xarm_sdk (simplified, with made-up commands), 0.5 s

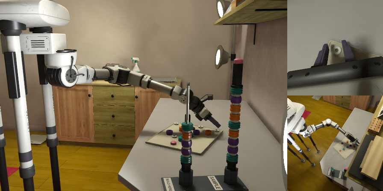R 972 197 50, 74 -1 -67, 0 -100 1, 35. Base. Camera 583 -1172 499, 0 98 -21, 100 -1 -1
arm.set_servo_cartesian([972.0, 196.6, 50.2, 179.6, -47.9, 0.2])
arm.set_gripper_position(271)
base.move(0.0, 0.0, 0.0)

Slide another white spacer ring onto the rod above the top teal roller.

arm.set_servo_cartesian([971.8, 197.2, 25.9, 179.6, -48.0, 0.1])
base.move(0.0, 0.1, 0.0)
